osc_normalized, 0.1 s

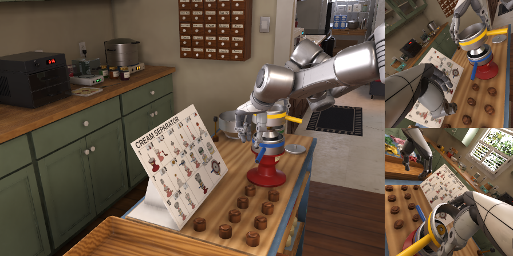R 527 66 290, 5 6 -100, 84 54 7, 104, tips 9 -8 133, 26 121 131, 6 121 133, -12 117 128. L 528 311 269, 0 1 -100, -76 64 0, 39, tips 14 -23 134, 26 -79 136, 7 -79 135, -11 -43 71. Base. Camera 267 1254 679, 41 -84 -35, -90 -43 -2

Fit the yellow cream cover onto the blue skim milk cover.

[-0.002, -0.001, -0.024, -0.017, 0.008, 0.013, -0.88, 0.000, 0.000, 0.000, 0.000, 0.000, 0.000, 0.000, 0.000, 0.000, 0.000, 0.000, 0.000, 0.000, 0.000, 0.000, 0.000, 0.000, 0.000, 0.25, 0.000, 0.000, 0.000, 0.000, 0.000, 0.000, 0.000, 0.000, 0.000, 0.000, 0.000, 0.000, 0.000, 0.000, 0.000]
